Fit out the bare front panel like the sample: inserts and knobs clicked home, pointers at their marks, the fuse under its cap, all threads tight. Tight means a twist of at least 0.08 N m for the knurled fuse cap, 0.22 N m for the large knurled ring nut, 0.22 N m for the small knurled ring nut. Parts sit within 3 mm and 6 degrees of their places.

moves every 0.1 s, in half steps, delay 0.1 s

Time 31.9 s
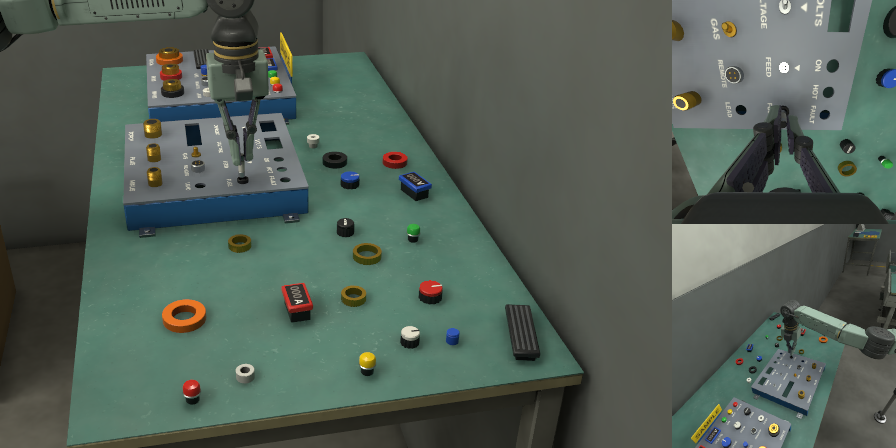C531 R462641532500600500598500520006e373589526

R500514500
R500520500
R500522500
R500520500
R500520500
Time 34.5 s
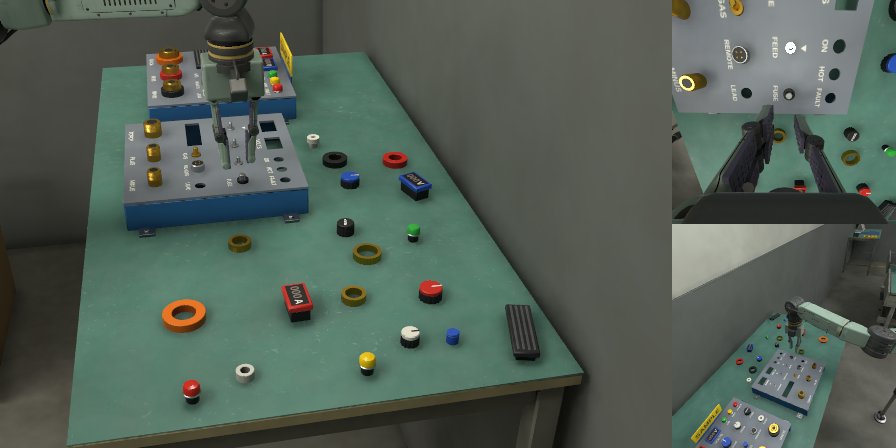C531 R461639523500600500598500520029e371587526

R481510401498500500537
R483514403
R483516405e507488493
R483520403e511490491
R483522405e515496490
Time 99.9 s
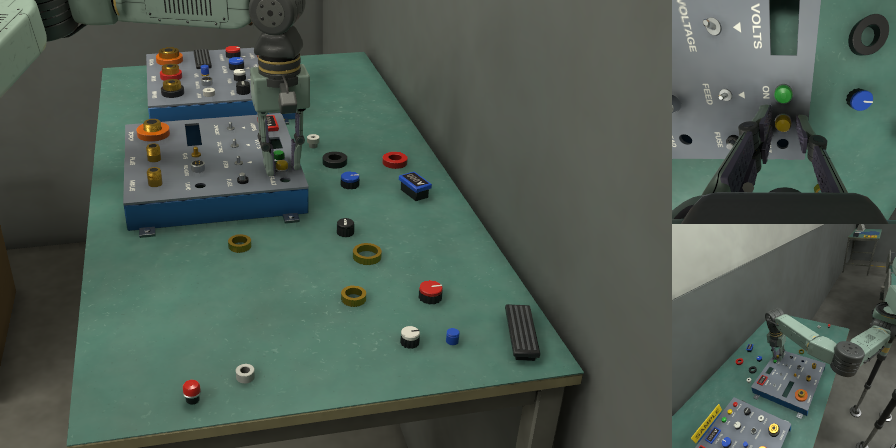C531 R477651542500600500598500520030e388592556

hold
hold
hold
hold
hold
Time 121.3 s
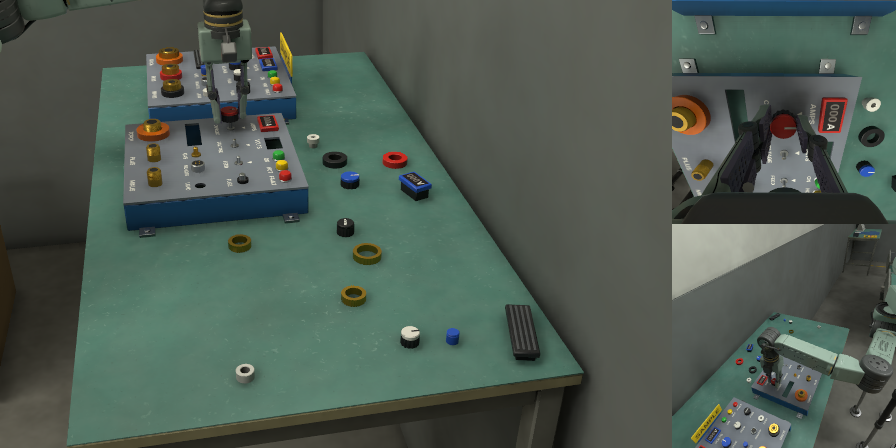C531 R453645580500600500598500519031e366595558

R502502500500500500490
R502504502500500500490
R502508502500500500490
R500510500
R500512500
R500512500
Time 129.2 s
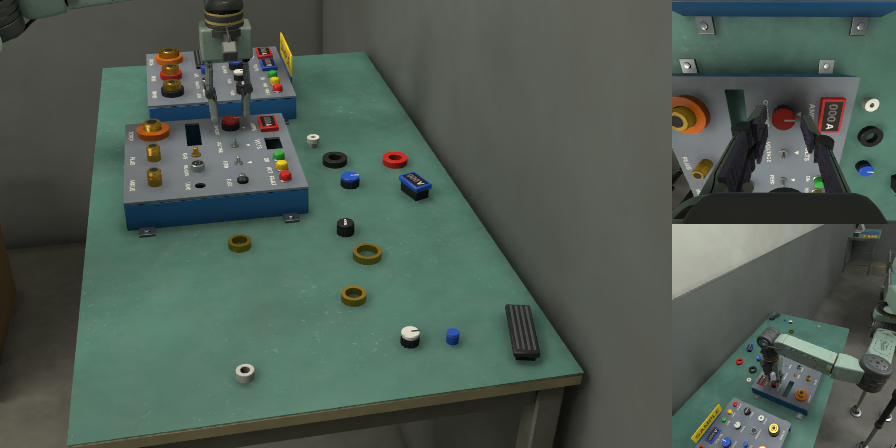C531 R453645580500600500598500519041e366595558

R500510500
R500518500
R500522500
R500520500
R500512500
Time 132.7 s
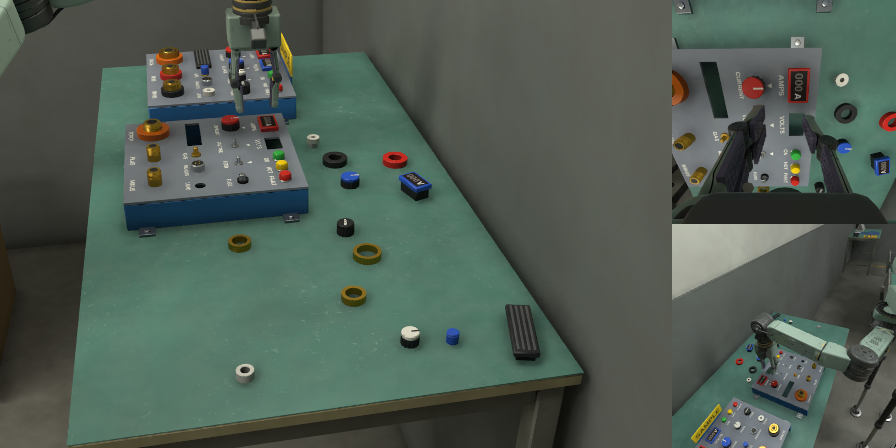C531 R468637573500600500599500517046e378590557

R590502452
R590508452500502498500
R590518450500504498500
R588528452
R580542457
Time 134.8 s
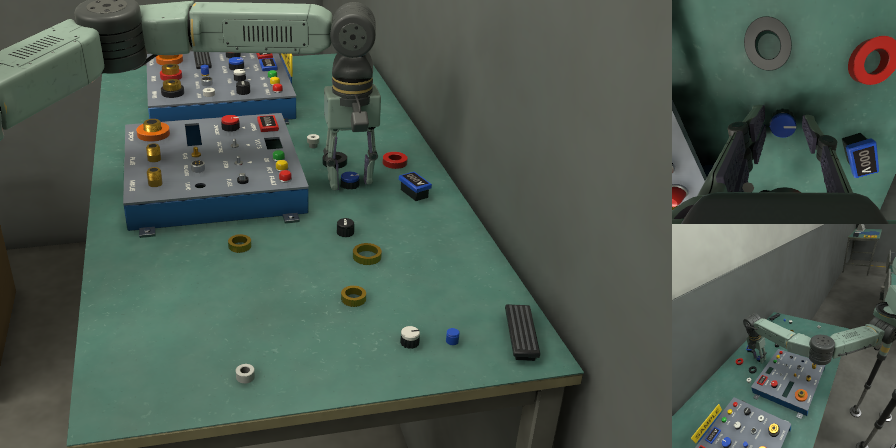C531 R505663552500600500599500513046e415602549

hold
R500498500500500500482
hold
hold
hold
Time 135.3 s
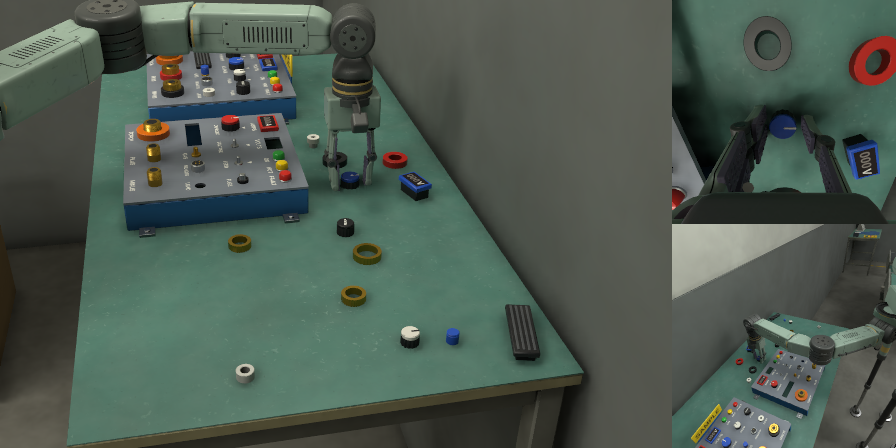C531 R505663552500600500599500513040e415602549

hold
hold
hold
R500500500500500500497
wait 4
R500486500
R498468500
R494446501500498500500
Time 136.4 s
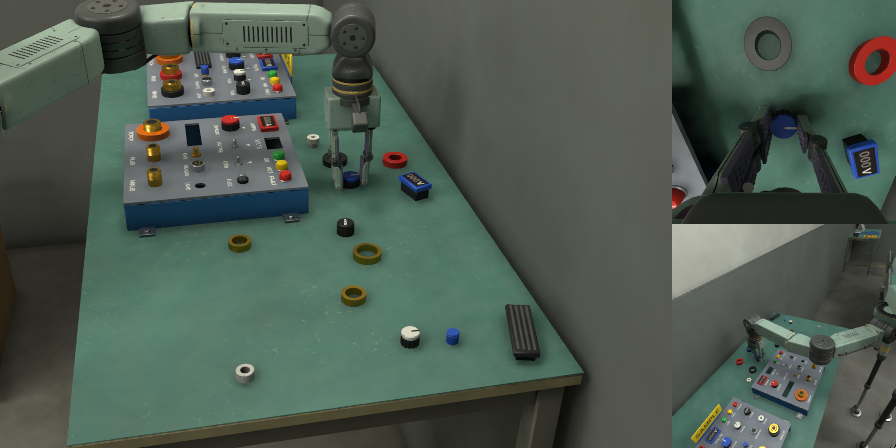C531 R505662552500600500599500513030e415602549

R487432505
R471424509
R452424511500498500500
R434434514
R423450517500498502500
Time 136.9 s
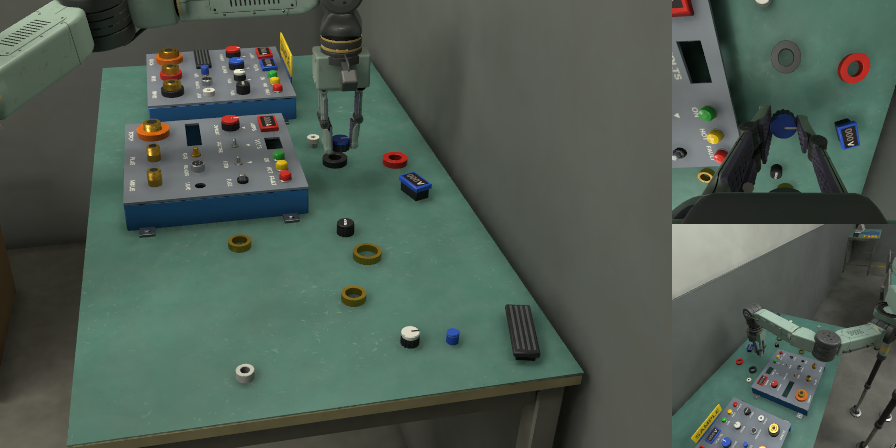C531 R497642554501600500599499514030e405591551

R417468520
R411480520498498502500
R407492521e411504520
R405502523500498500500e412508516
R411516522500498500500e412516512
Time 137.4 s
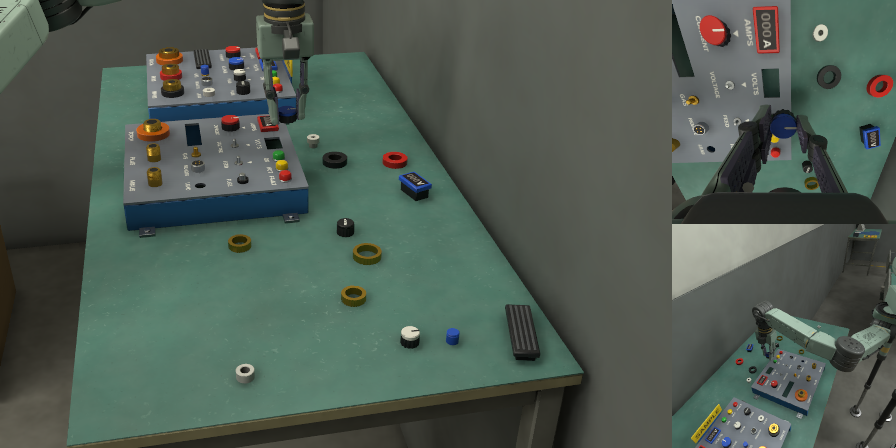C531 R476636559500600500599500516030e387589556

R415524518e419514507
R436532515498498502500e437520505
R457538509e459522503
R479532504500498502500e480516502
R494524501e492510501
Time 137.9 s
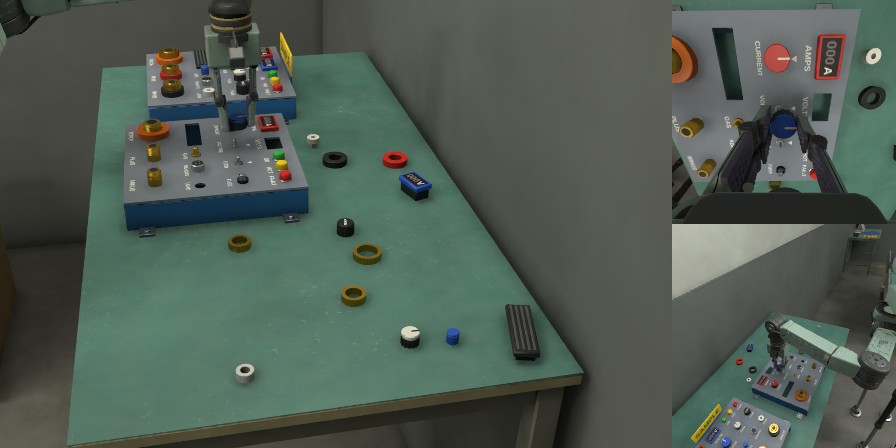C531 R457643563500600500598500517030e367594558

hold
hold
R500500500
hold
R500500500500498500490
R500502500500498500490
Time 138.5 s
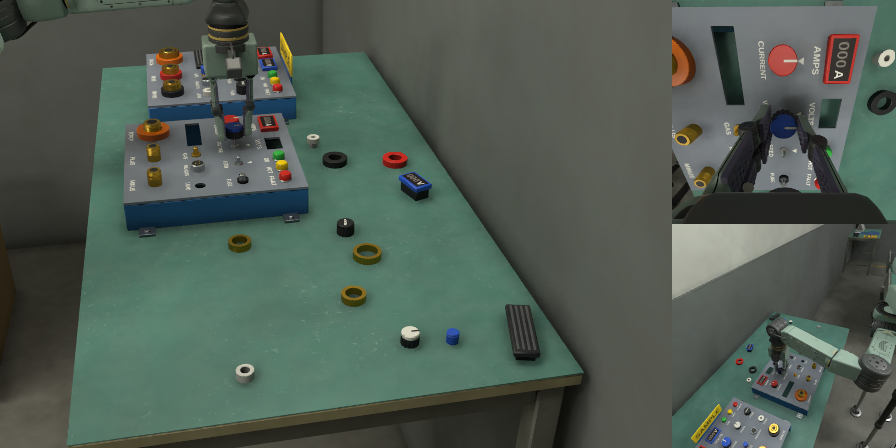C531 R456645563500600500598500518030e367595558

R500506500500496500490
R500510500
R500510500
R500510500
R500512500
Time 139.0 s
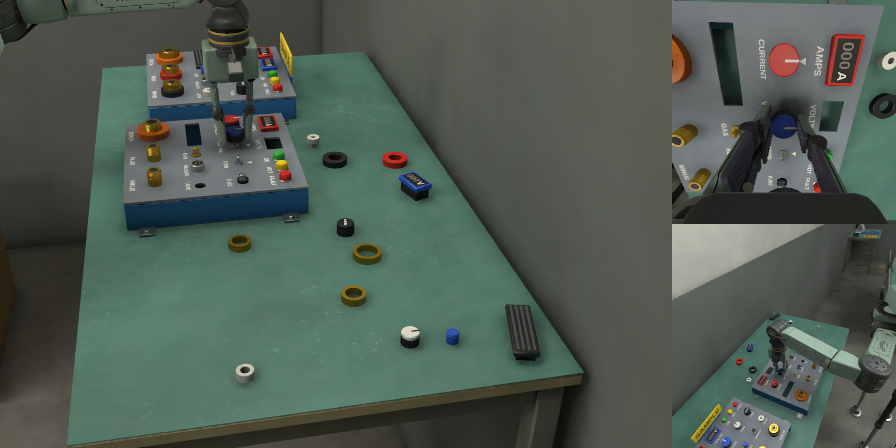C531 R456647563500600500598500520030e367595558

R500514500
R500512500
R500510500
R500510500
R500514500
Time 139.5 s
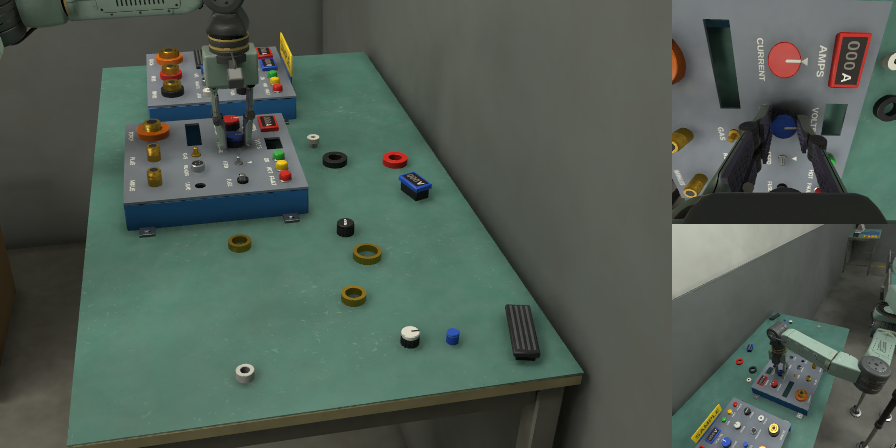C531 R456649563500600500598500520030e367597558

R500518500
R500522500
R500524500
R500528500
R500530500
hold
R500530500
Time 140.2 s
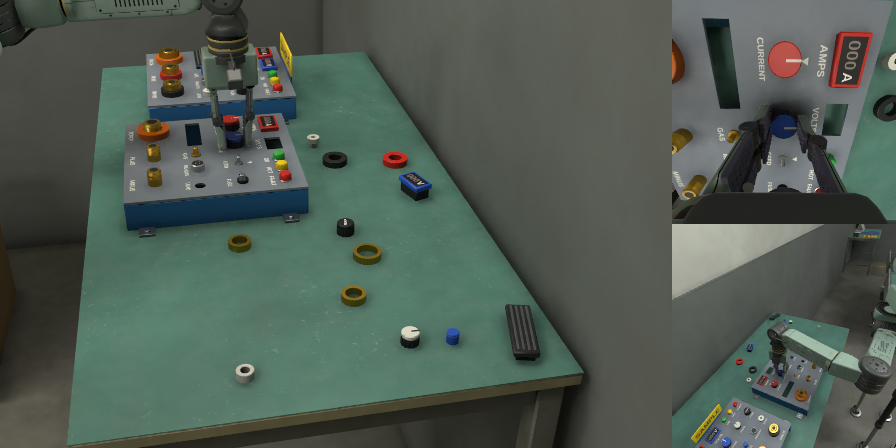C531 R456650563501600500598499520030e366597558

hold
hold
R500518500
R500508500
R500502500
R500496500
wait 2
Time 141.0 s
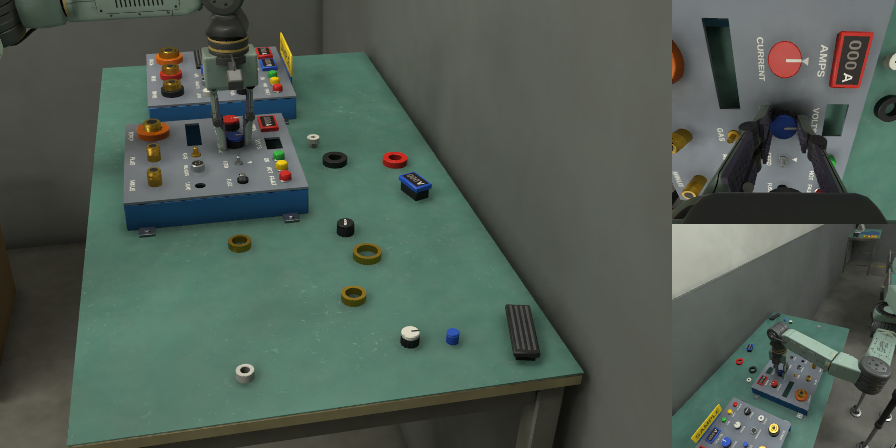C531 R456650563500600500598500520030e366597558

R500496500500500500511
hold
hold
hold
hold
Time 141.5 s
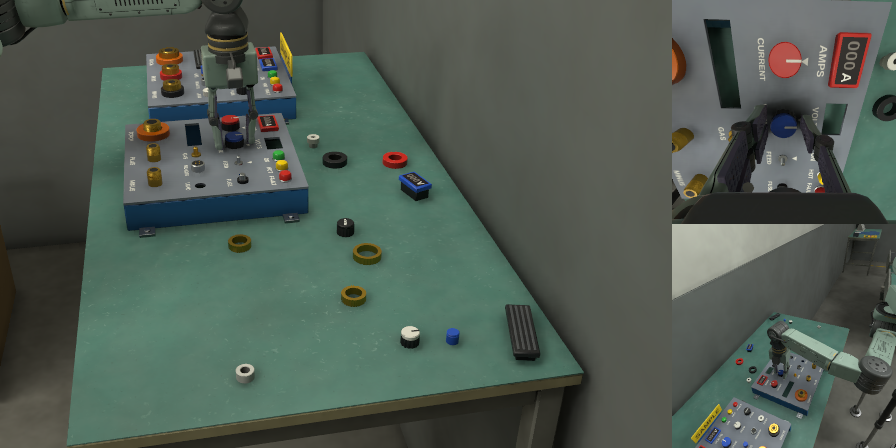C531 R456649563500600500598499520041e366596558

hold
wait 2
R500486500
R502470498
R510454485
R518448468500500500497
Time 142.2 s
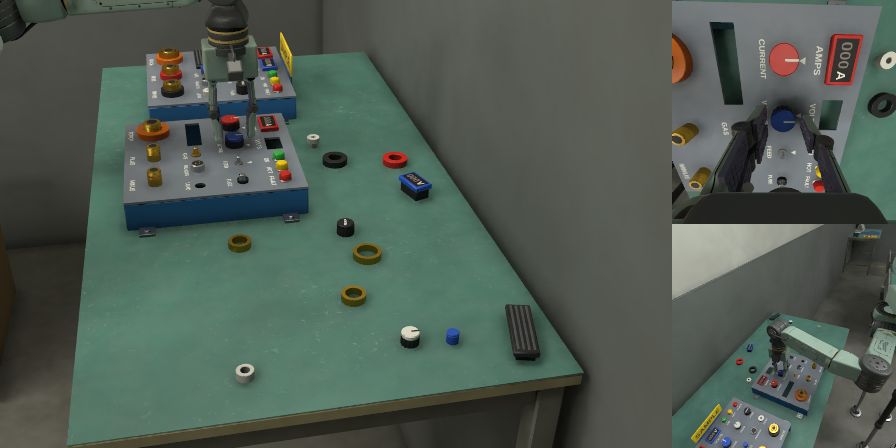C531 R457645563500600500598500520041e366595558

R533458443
R545474425
R551486411
R550494413
R551498411
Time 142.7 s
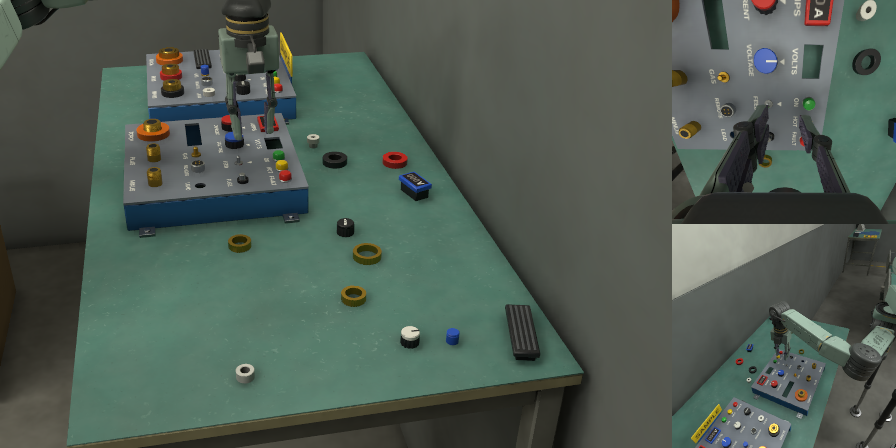C531 R467637545500600500598500520038e376589557

R551500411498502500500
R553502412
R553504412
R553506412500500500500
R551506411
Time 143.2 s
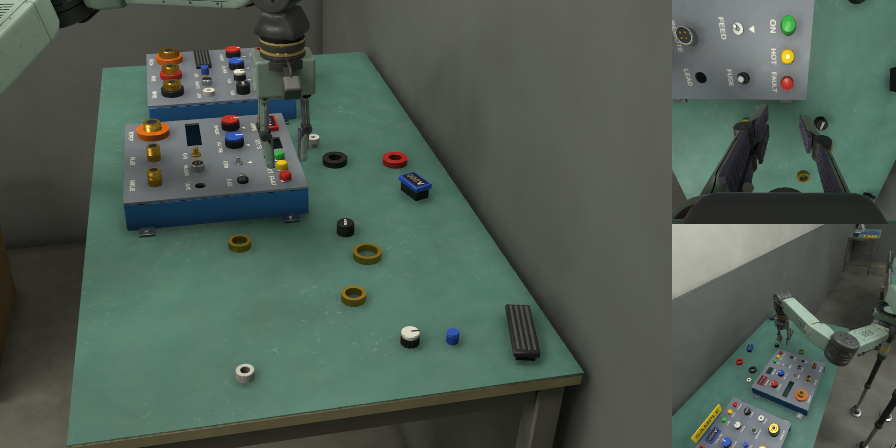C531 R482637519500600500598500519038e399586552

R553508410
R553510412
R553510410
R550512413
R551514411
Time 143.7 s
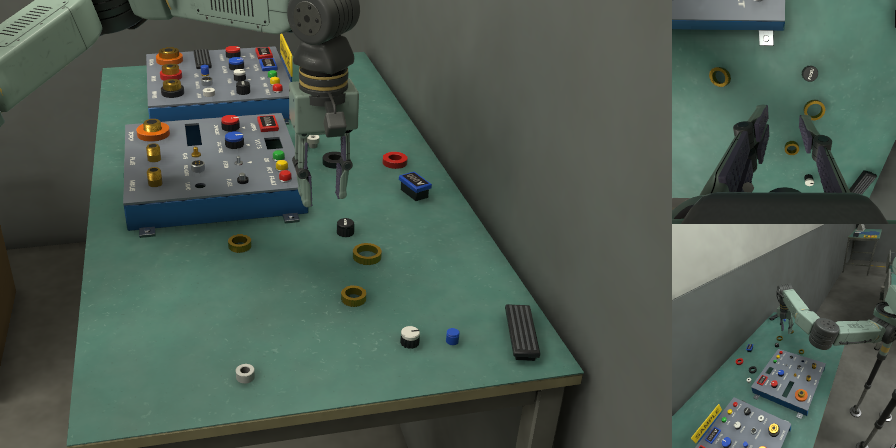C531 R496640495500600500598500519038e420585542

R550516413
R550516413
R550518413
R550522413
R550524415
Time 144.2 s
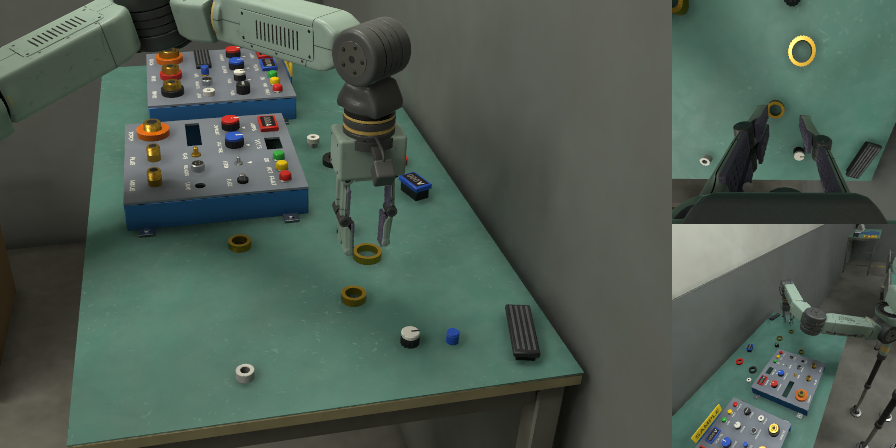C531 R508644474500600500598500520038e435587530

R548528415
R546530421
R538532434
R530532451
R517528472
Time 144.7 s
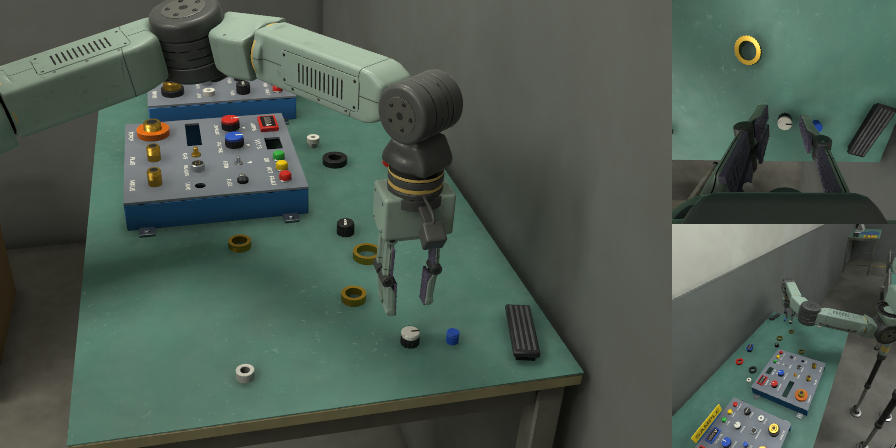C531 R521653452500600500598500520038e452592510

R508524487
R504512496
hold
hold
R498500500500502500500
hold
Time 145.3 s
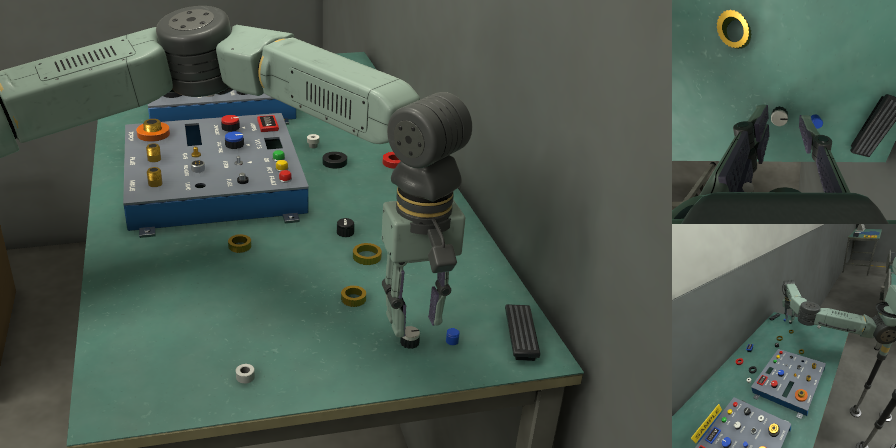C531 R522656450500600500598500519038e453594508

hold
R496508498
R493518495
R494524497
R498524500
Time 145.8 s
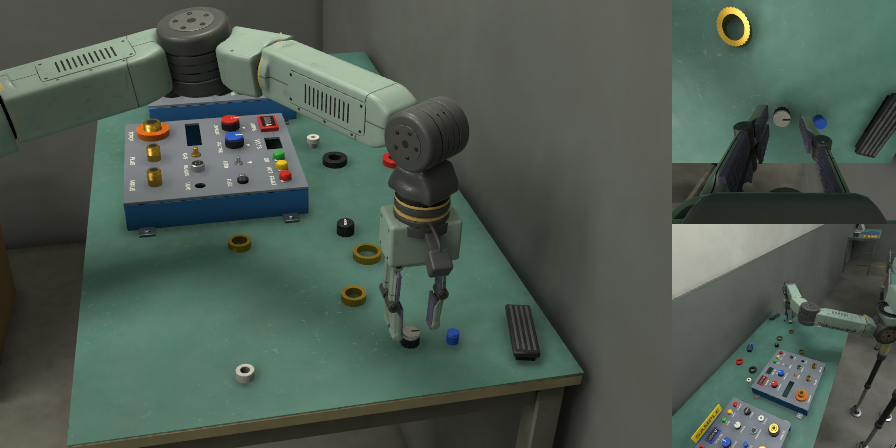C531 R521658449500600500598500519038e453595509

R500520500
R500516500
hold
R500502500
R500500500500500500482
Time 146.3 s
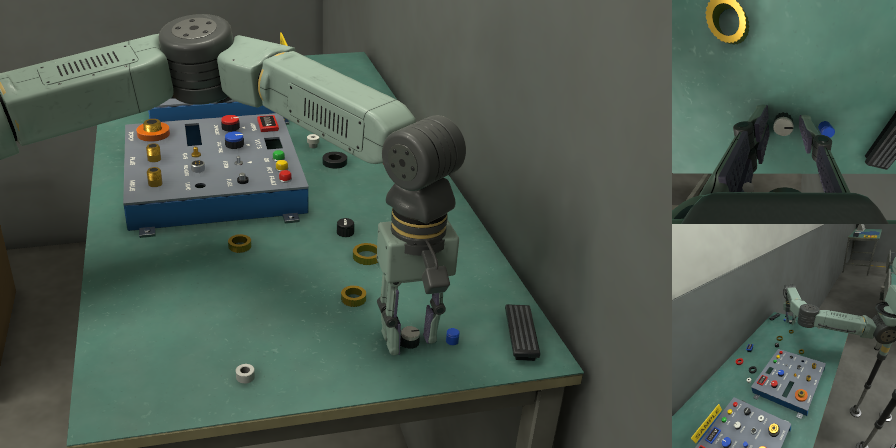C531 R521663449500600500598500519038e453597509

hold
hold
hold
hold
hold
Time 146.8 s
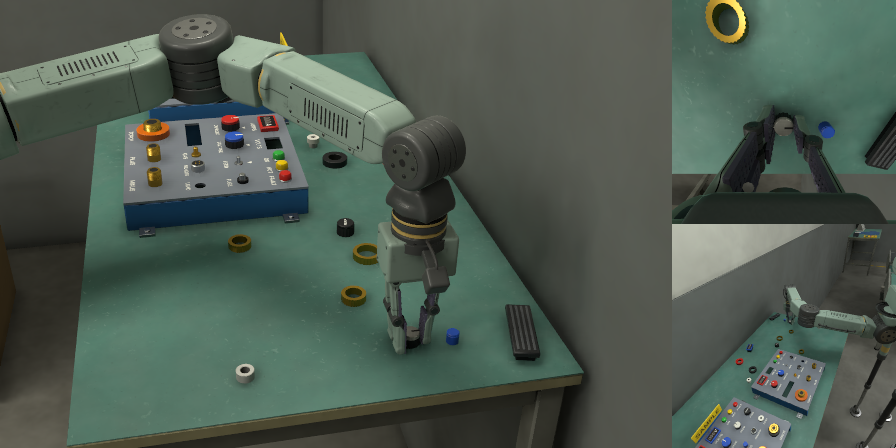C531 R521663449500600500598500519022e453597509

hold
R500500500500500500497
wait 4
R498486502
R495472509
R483462528
R470458549
R458458570
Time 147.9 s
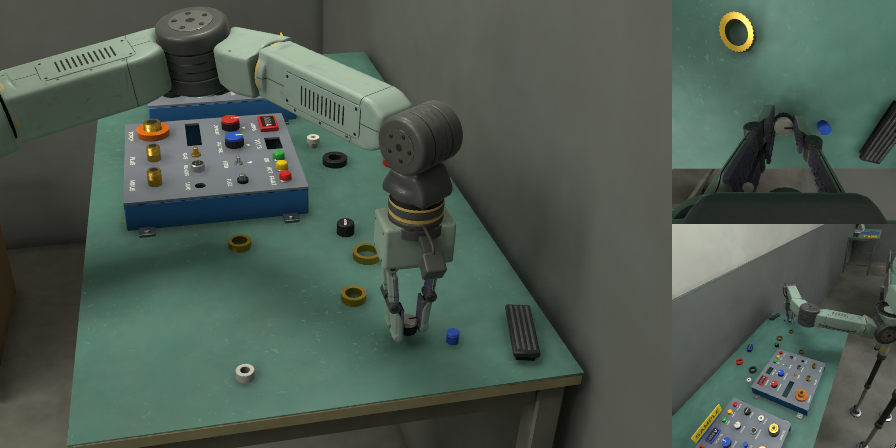C531 R518657453500600500598500519022e449593515

R450460583
R443466590
R443470590
R443474594500498502500
R443474594
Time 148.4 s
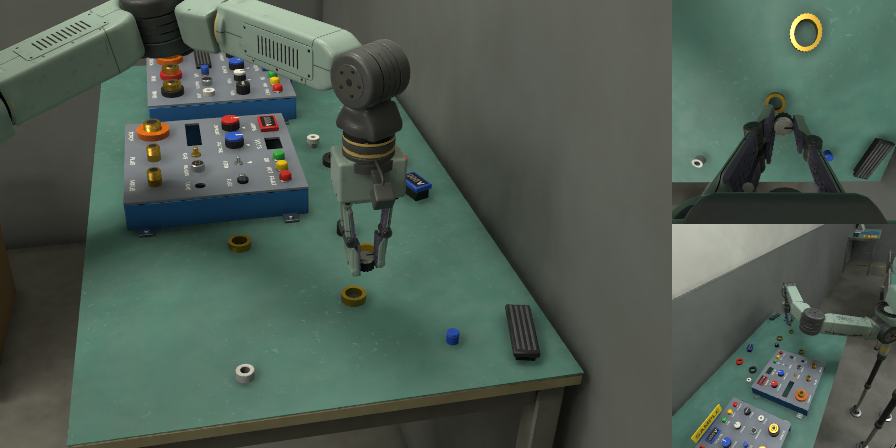C531 R506648473501600500598499519022e435588531

R443478592
R441480594
R443482592
R443484592
R443486594
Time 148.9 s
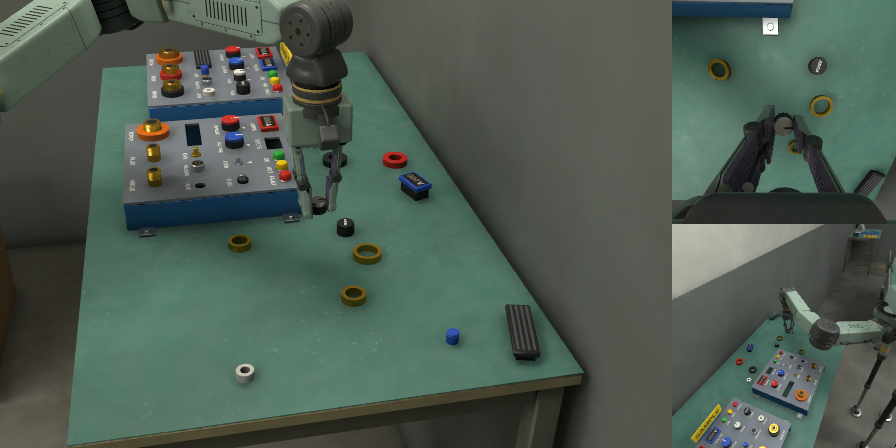C531 R490642498501600500598499520022e413585546

R441486594e418510533
R443490592e416512528
R443492594
R443494594
R443498592
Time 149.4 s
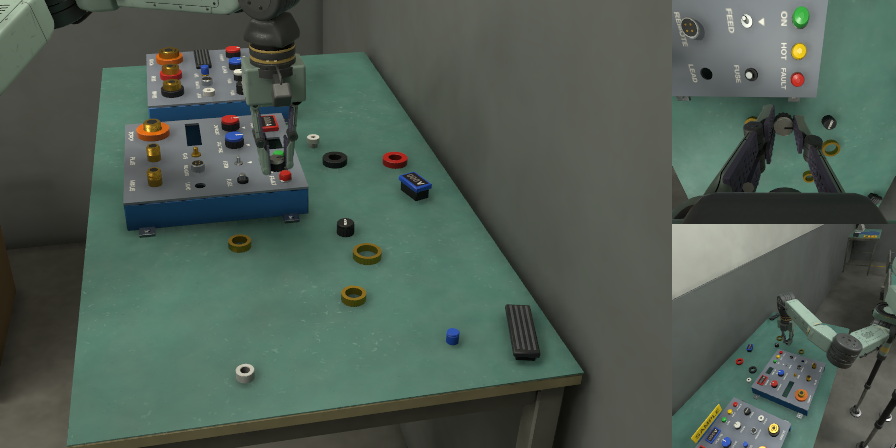C531 R473638526500600500598500520022e386587556

R445506588
R451514577
R463524558
R477530538
R490528517
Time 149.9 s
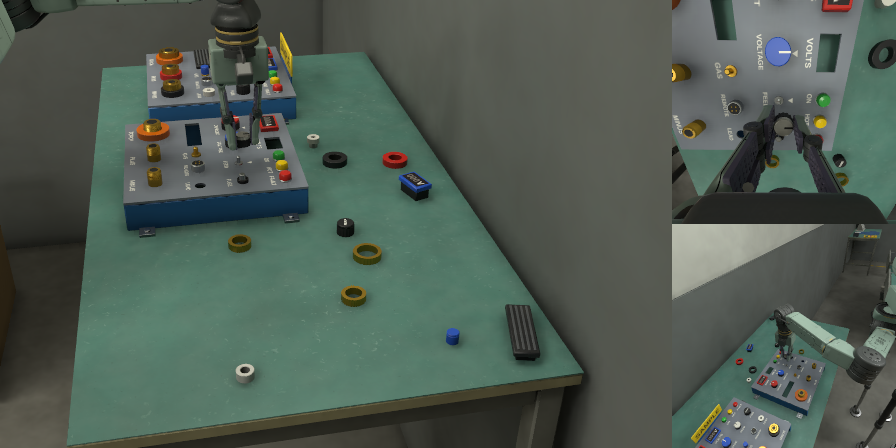C531 R461642546500600499598500520022e371592558

R497522506
hold
hold
hold
hold
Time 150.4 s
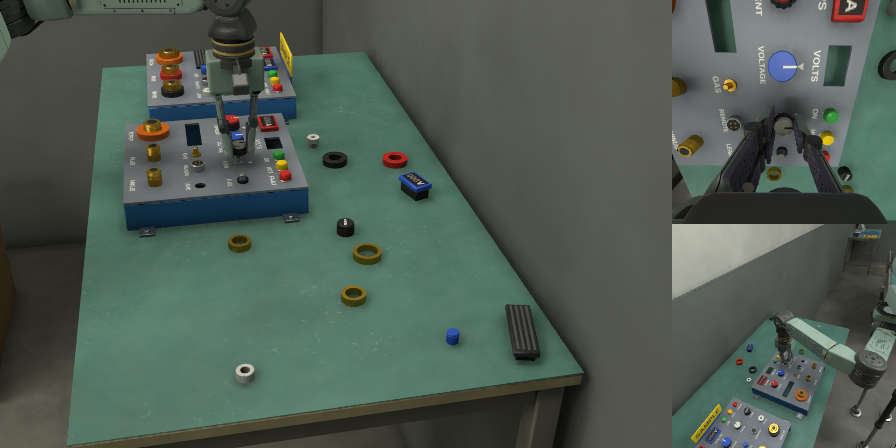C531 R460646548500600500598500520022e370593558

R498502498500500500490
R496504498500500500490
R498508500500500500490
R500510500
R500512500
R500512500
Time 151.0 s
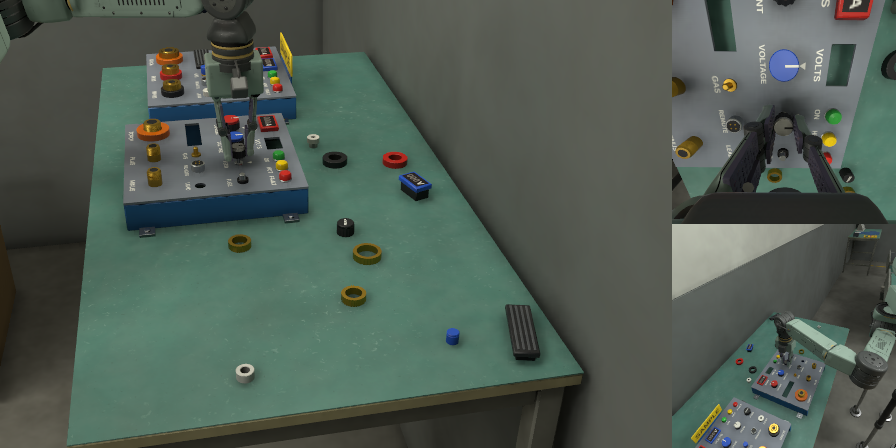C531 R459647547500600500598500520022e370594558

R500512500
R500512500
R500510500
R500510500
R500514500
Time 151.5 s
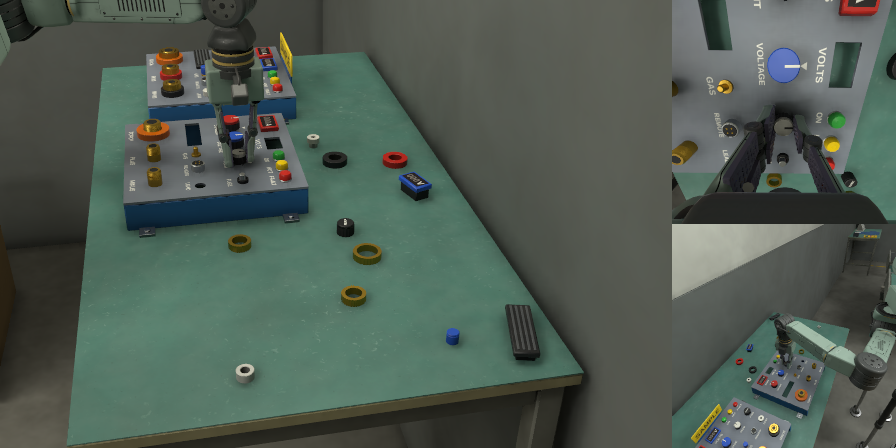C531 R459650547500600500598500520022e370595558

R500518500
R500522500
R500524500
R500528500
R500532500
hold
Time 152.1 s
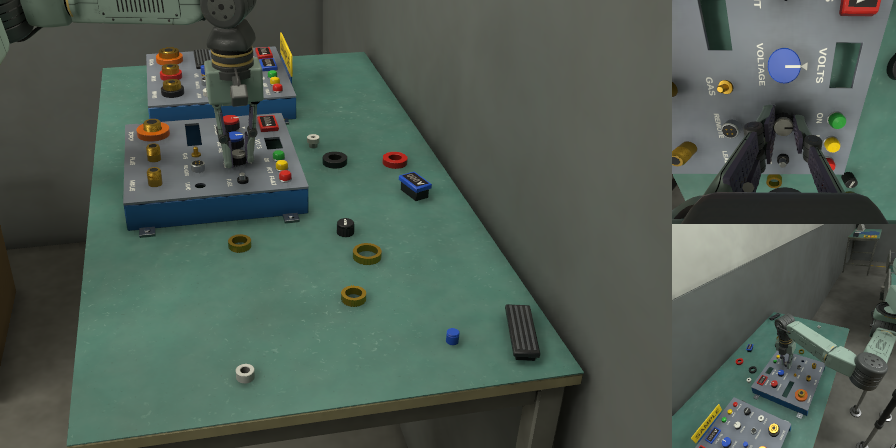C531 R459650547500600500598500520022e370595558

hold
hold
hold
R500518500
R500510500
R500502500
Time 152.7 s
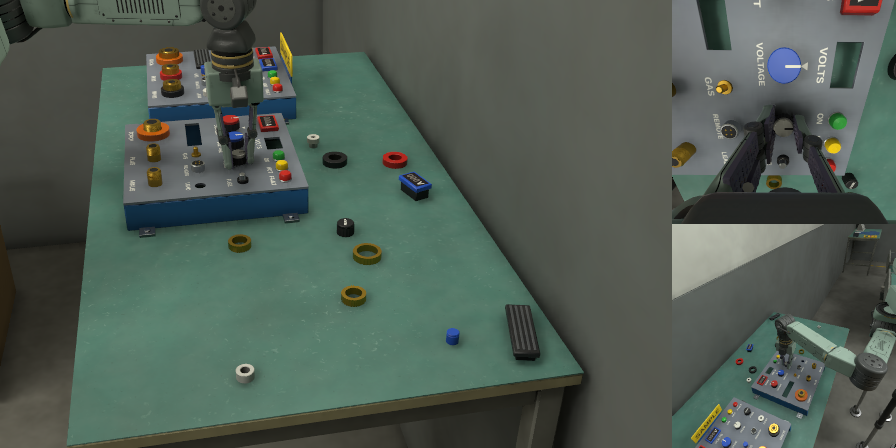C531 R459650547500600500598500520022e370595558

R500498500
R500496500
hold
hold
R500496500498500500511
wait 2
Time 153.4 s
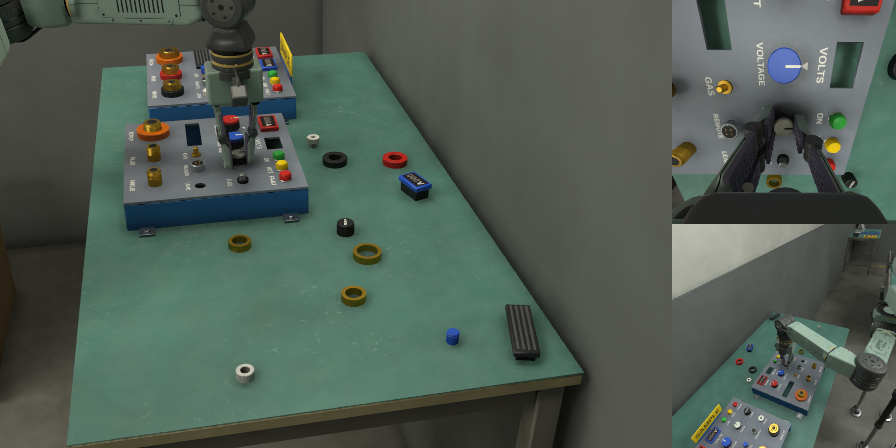C531 R459650547501600500598499520025e369595558

hold
hold
hold
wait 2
R500486500
R502470498
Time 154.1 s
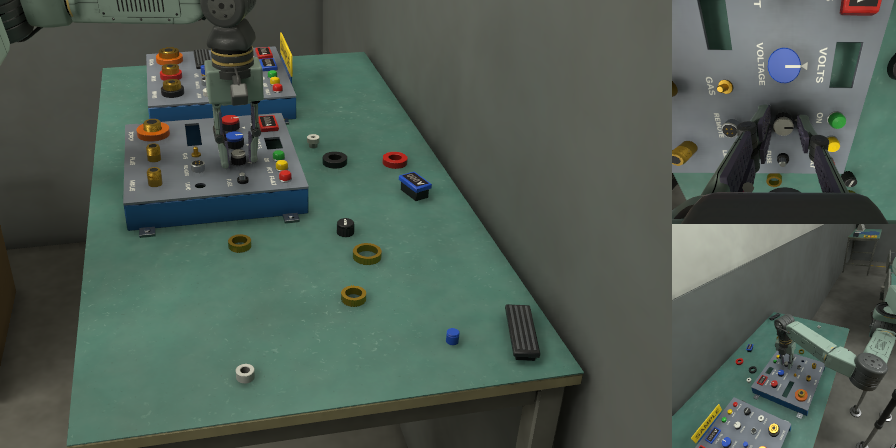C531 R459650547500600499598500520033e370595558

R509452489
R521444474500500500497
R540454450
R557468428
R564484421
